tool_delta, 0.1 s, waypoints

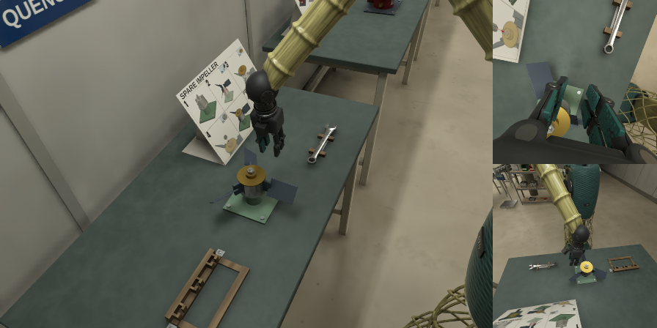R 11 773 873, 7 99 13, 88 0 -47, 35. Camera 949, -6 69 72, 100 8 0

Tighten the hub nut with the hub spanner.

R553518519500512500502
